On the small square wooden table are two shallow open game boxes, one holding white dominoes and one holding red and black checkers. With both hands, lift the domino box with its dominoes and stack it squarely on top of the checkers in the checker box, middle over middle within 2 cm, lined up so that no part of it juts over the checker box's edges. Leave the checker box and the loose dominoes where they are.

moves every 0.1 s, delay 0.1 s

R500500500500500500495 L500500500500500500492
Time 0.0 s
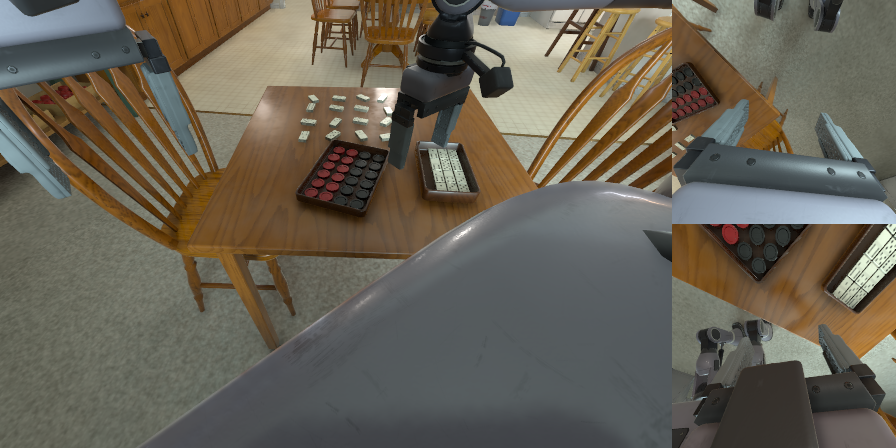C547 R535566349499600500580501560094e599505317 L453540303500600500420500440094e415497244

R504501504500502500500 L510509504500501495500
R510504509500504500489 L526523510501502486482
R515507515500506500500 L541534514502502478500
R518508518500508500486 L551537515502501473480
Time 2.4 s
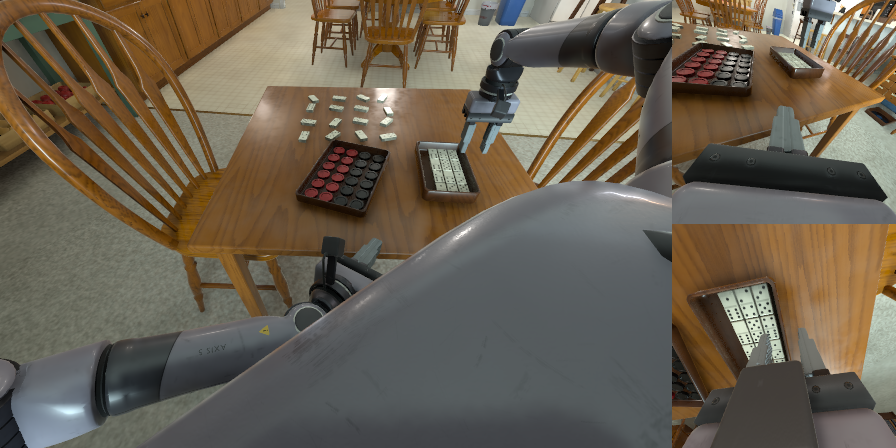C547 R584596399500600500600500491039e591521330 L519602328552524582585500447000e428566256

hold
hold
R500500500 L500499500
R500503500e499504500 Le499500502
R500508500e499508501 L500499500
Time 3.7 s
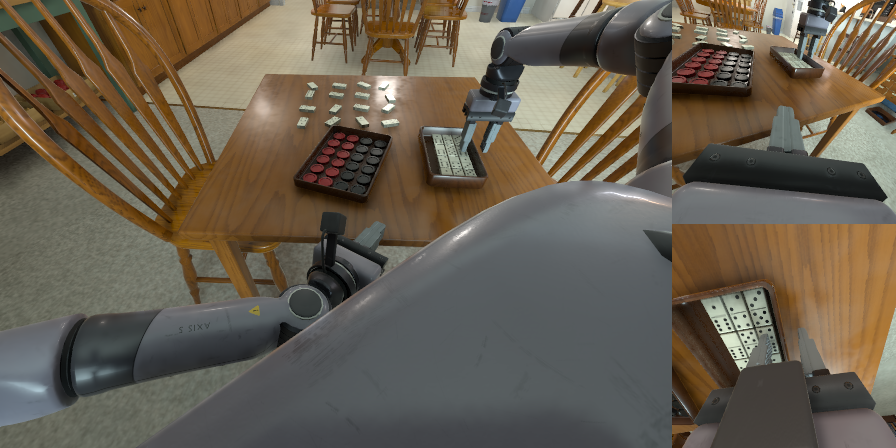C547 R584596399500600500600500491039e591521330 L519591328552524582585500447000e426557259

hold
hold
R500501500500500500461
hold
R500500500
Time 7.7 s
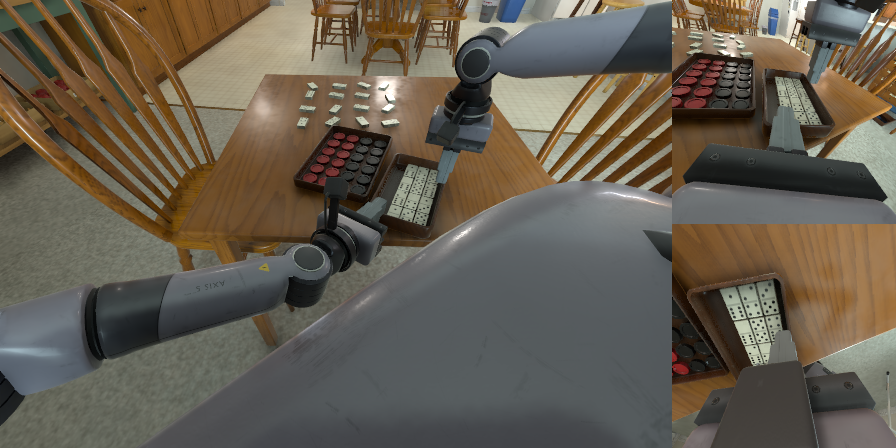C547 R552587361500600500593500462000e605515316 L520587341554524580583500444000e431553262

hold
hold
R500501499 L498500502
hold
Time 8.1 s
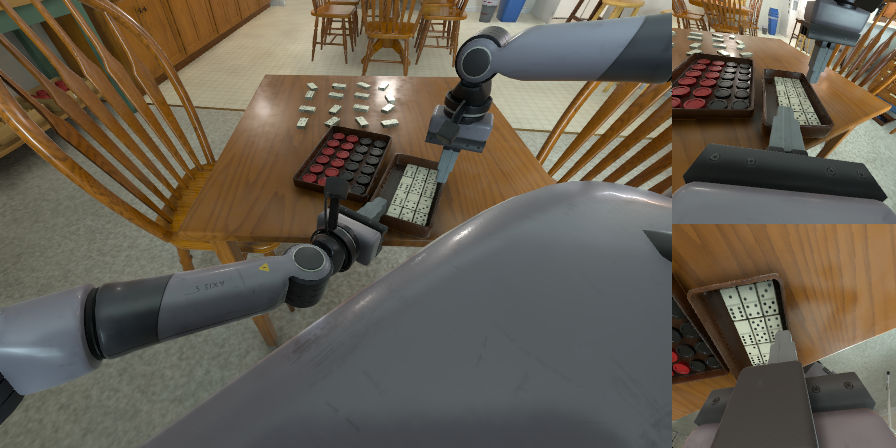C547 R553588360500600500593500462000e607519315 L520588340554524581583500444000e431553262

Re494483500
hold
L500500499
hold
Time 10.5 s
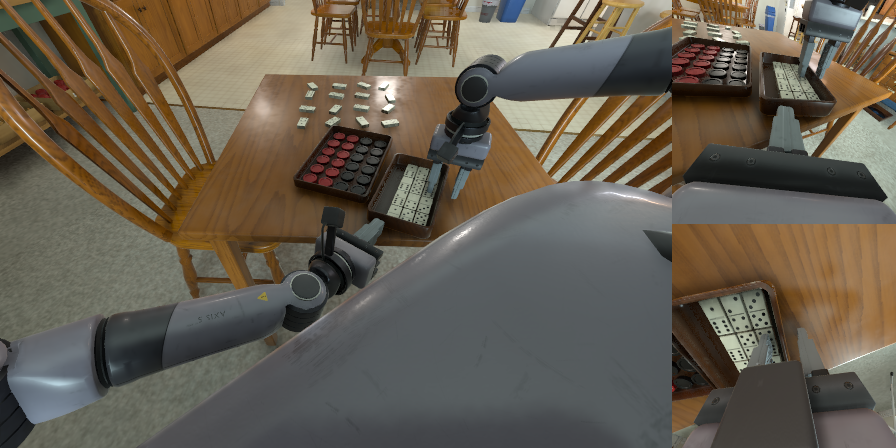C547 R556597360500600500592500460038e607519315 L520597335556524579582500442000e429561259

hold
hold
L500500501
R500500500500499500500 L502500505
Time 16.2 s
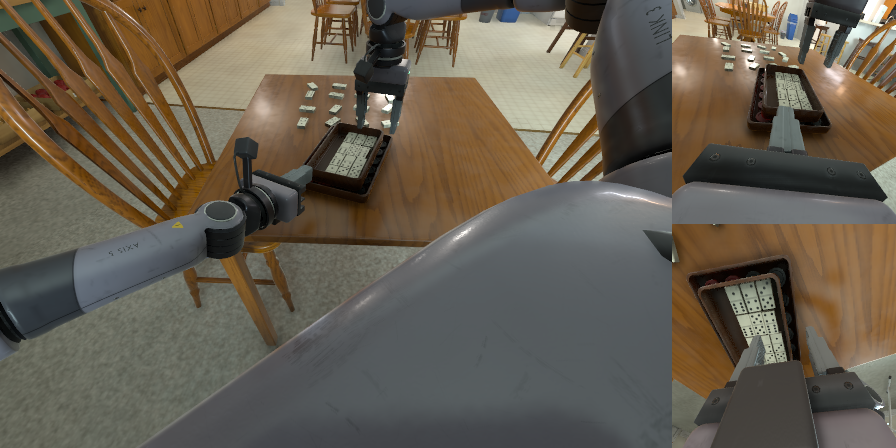C547 R522575390500600501595500468060e566507335 L486582356545524586589500454000e418550257

R500475500 L492481481500500500540
R500488500 L496490490500500500538
R500497500
hold
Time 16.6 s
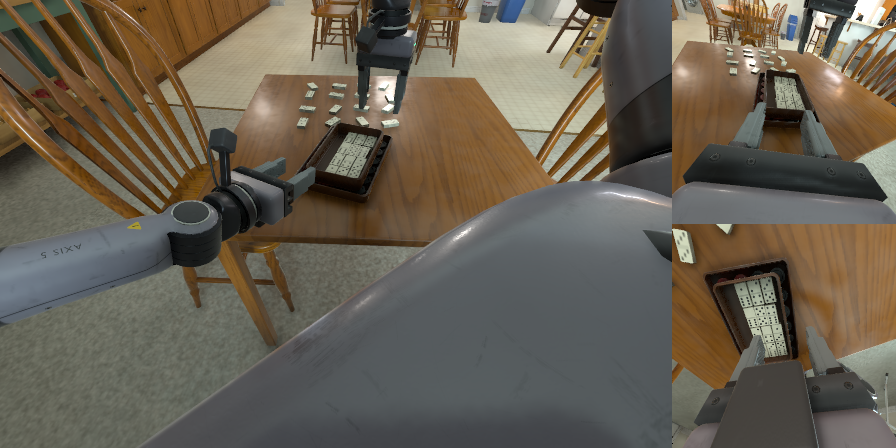C547 R522566390500600500595500468060e566503333 L483576349545524586589500454050e410541254

L500500500
hold
hold
hold
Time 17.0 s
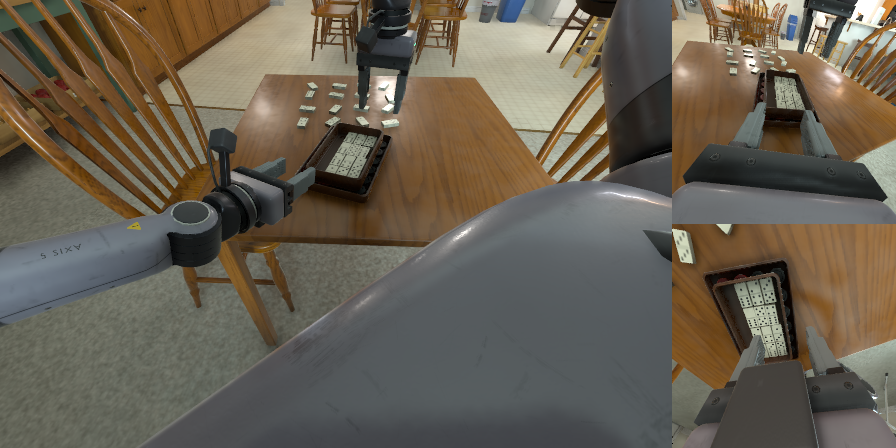C547 R522566390500600500595500468060e566503333 L483576349545524586589500454050e410541254

hold
hold
hold
hold
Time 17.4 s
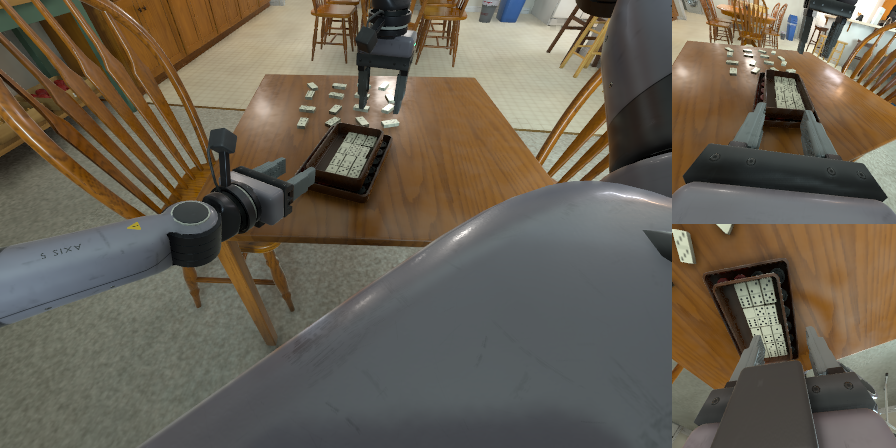C547 R522566390500600500595500468060e565503333 L483576349545524586589500454050e410541254

done
